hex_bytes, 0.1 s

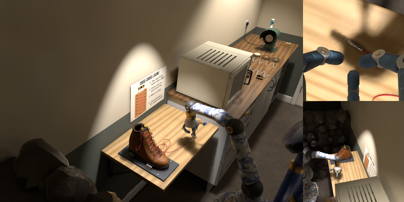R 330 1166 1413, 17 98 14, -74 21 -64, 23, tips 0 -24 136, 15 9 133, -15 8 133. Base. Camera 2038, 3 54 84, 100 -5 0

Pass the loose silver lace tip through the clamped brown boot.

800800800800800800C768007A9815800800800800800800800800800
